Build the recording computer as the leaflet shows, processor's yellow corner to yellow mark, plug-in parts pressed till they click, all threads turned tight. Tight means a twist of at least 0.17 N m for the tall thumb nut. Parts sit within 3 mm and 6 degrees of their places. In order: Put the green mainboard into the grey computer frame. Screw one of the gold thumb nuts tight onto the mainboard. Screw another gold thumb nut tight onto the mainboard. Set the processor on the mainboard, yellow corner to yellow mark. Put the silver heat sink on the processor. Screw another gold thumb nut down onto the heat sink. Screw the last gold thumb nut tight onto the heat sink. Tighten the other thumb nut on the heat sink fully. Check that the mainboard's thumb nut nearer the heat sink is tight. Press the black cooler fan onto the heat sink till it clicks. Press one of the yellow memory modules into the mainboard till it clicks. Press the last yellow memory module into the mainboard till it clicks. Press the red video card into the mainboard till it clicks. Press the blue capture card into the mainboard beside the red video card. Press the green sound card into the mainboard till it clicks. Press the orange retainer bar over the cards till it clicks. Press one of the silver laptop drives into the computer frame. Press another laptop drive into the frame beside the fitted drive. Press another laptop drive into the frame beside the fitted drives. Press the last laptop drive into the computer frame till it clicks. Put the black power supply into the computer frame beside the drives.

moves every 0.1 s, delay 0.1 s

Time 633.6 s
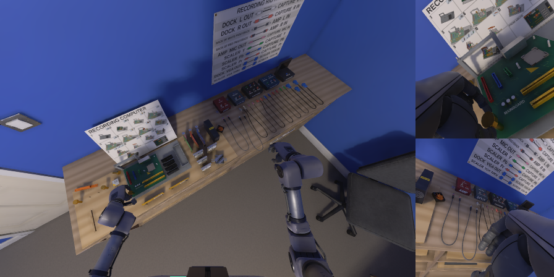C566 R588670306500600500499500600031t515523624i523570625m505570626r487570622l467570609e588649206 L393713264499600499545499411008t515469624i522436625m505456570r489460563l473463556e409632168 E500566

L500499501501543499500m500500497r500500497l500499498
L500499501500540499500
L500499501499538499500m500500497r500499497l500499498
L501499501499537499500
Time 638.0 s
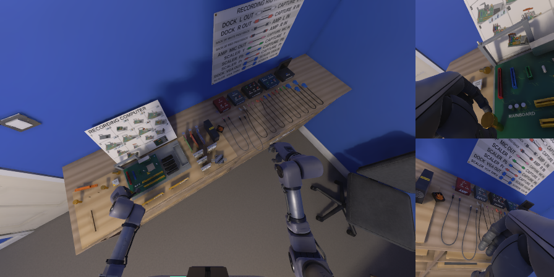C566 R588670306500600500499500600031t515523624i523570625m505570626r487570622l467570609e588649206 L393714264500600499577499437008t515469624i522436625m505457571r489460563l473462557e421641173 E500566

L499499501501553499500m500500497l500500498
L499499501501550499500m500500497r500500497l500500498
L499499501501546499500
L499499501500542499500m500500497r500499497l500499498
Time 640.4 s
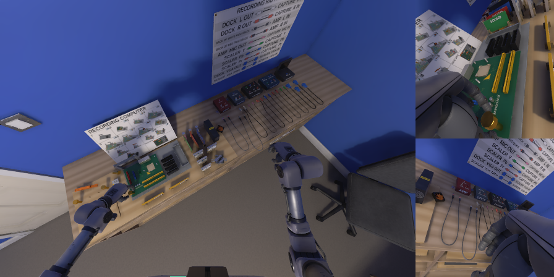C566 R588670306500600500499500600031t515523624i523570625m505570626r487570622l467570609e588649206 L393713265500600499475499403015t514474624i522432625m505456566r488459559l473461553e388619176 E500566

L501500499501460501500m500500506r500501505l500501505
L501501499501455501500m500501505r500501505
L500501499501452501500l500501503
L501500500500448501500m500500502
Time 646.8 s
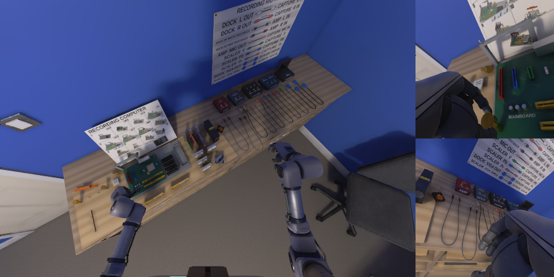C566 R588670306500600500499500600031t515523624i523570625m505570626r487570622l467570609e588649206 L393714265500600499580499440008t515470624i522437625m505457571r489460563l473462557e422641174 E500566

L499499500501553499500m500500497r500500497l500500498
L499499501501550499500m500500497r500499497l500500498
L499499501500546499500
L499499501500542500500m500500497r500499498l500499498
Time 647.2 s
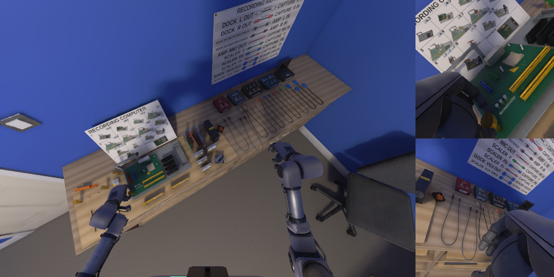C566 R588670306500600500499500600031t515523624i523570625m505570626r487570622l467570609e588649206 L393714265500600499518499402008t514470624i522437625m505457567r489460559l473462554e404629169 E500566

L499500501500540500500
L499500501500538499500
L499500501500538499500m500499498r500499499l500499498
L500500501500538499500
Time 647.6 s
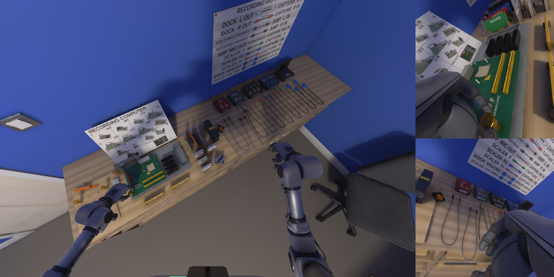C566 R588670306500600500499500600031t515523624i523570625m505570626r487570622l467570609e588649206 L393714265500600500461499408008t515470624i522437625m505457564r488459557l473461553e388619176 E500566

L500499501499542499500
L501499502499549499500m500499499r500499499l500499499
L501499502500555499500
L502499502500557499500
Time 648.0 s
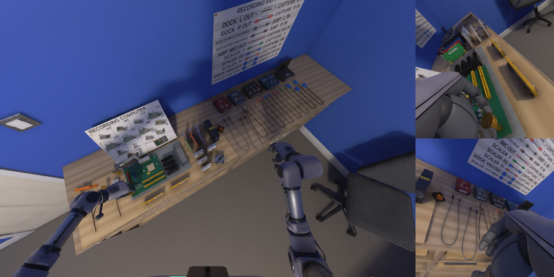C566 R588670306500600500499500600031t515523624i523570625m505570626r487570622l467570609e587649206 L393714265499600500414499449009t515470624i522437625m505455563r488458556l472460551e381617189 E500566

L502499502500547499500t501493498i499508498
L501499502499526499500t500499500i500501500
Lt499500500i500499500
Lt499500500i500499500
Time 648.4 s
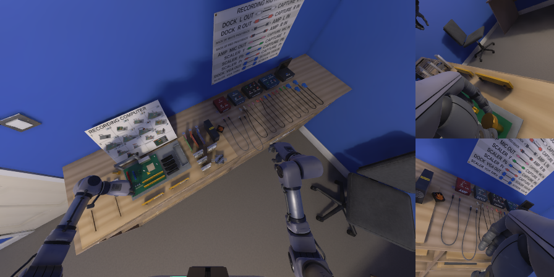C566 R588670306500600500499500600031t515523624i523570625m505570626r487570622l467570609e587649206 L394713266500600500400500500011t515472624i522436626m505455562r488457556l472460550e387627200 E500566

L501495501i500499500
L501486501t500501500
L500483500t500503500i500496500
Lm500501502r500501501l500501501
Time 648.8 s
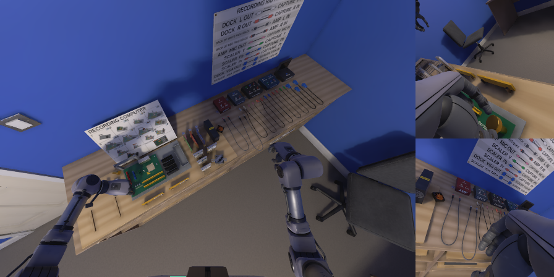C566 R588670306500600500499500600031t515523624i523570625m505570626r487570622l467570609e588649206 L394710266500600500400500500013t514473624i522435626m505455562r488457556l472460550e386626200 E500566

Lt500503500m500501505r500501505l500501504
Lm500501506r500503506l500501505
Li500499500m500500506r500502507l500501505
Lm500500506r500501505l500501504
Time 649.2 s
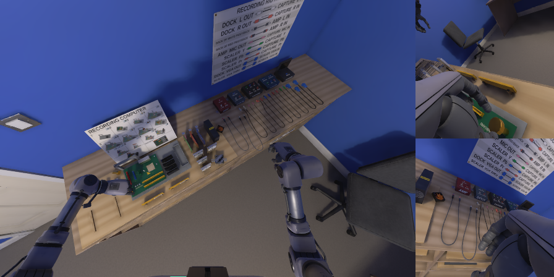C566 R588670306500600500499500600031t515523624i523570625m505570626r487570622l467570609e588649206 L394708266500600500400500500017t514476624i522431626m505456568r489460561l473461555e384623200 E500566

Lm500500505l500501503
Lt500504501i500495501m500501506r500500502
Lt500514502i501484502m500498520l500500501
Lt500526501i502474501m500479541l500500501
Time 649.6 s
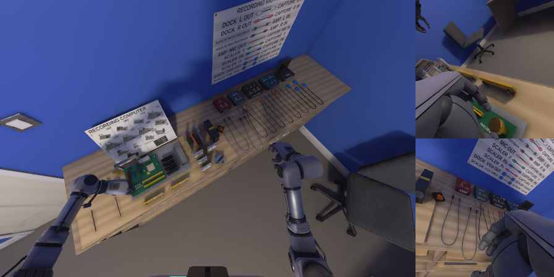C566 R588670306500600500499500600031t515523624i523570625m505570626r487570622l467570609e588649206 L394709266500600500400500500021t514478625i523427626m505457576r489460565l473462558e384623200 E500566

Lt501530498i502475498m500453546
Lt501523497i502481497m500442530
Li501489497m500463510
Lm500479500
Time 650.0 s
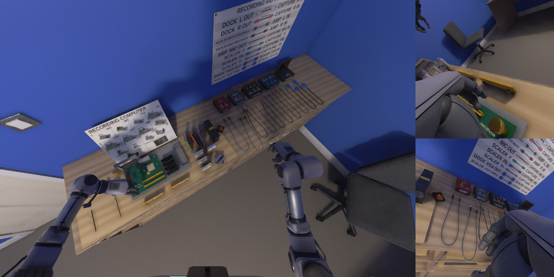C566 R588670306500600500499500600031t515523624i523570625m505570626r487570622l467570609e588649206 L394709266500600500400500500093t515510624i526398625m505406626r489460566l473462559e384623200 E500566

Lm500492499
L500499500500498500500t500499500i500504501m500501499
L499500498500484500500t500495501i499508501m500508500
L498500496501468500500t500492501i499511501m500511500
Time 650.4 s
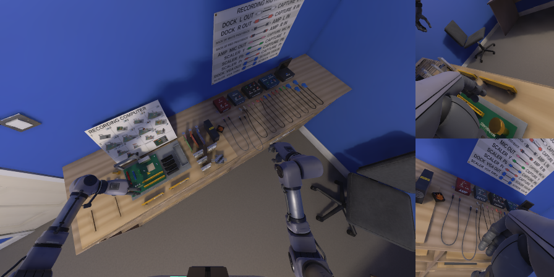C566 R588670306500600500499500600031t515523624i523570625m505570626r487570622l467570609e587649206 L394708266500600500400500496096t515511623i526397625m505397625r489460566l473462559e384623200 E500566

L499500496501458500500t500490501i499511500m500511500
L500500499500456500500t500490501i499510500m500511500
L500500500500458500500t500490500i499510500m500511500
L500500500501460500500t500489500i499510500m500511500
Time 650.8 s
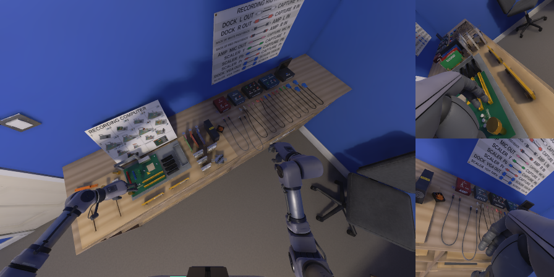C566 R588670306500600500499500600031t515523624i523570625m505570626r487570622l467570609e588649206 L393709265500600499419499441073t515500625i524411625m505411625r489460566l473462559e377612191 E500566

L501500500501462500500t500489500i499511500m500511500
L502500500501463500500t500489500i499511500m500511500
L502499500501464500500t500489500i499507500m500505500
L502499500502463501500t500490500i500505500m500505500
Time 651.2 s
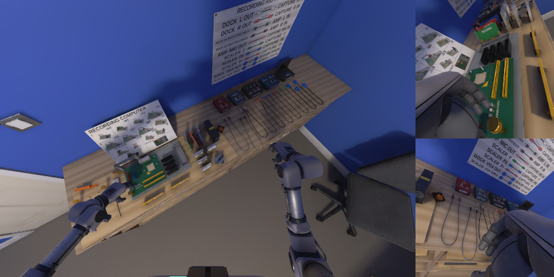C566 R588670306500600500499500600031t515523624i523570625m505570626r487570622l467570609e588649206 L393709265500600499461499408046t515486625i523425626m505425625r489460566l473462559e381611180 E500566

L501500501501462501500t499500500m500502500
L501500501501460501500t500501500i500501500m500501500
L500500501501457501500t500499500i500502500m500502500
L501500500501455501500t500498500m500501500
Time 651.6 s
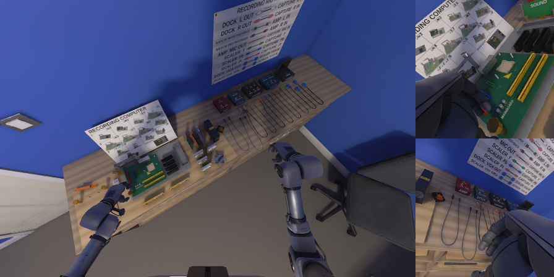C566 R588670306500600500499500600031t515523624i523570625m505570626r487570622l467570609e588649206 L393708265501600499508499400039t515482625i523428626m505428625r489460566l473462559e395621169 E500566

L500500501501455501500t500492499i500504499m500503499r500500499
L500500501500455501500t500498500i500501500m500501500r500500501
L500500501500454501500t500497500i500501500m500501500r500500501
L501502501500455501500i500498500
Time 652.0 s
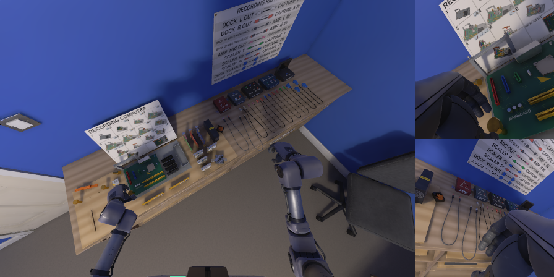C566 R588670306500600500499500600031t515523624i523570625m505570626r487570622l467570609e587649206 L393708265501600500566499425031t515477624i522431625m505430625r489460565l473462559e412634169 E500566

L500506501500455501500t500499500i500499500
L500508501499455501500m500499500
L500508500499455500500
L501508500499455500500
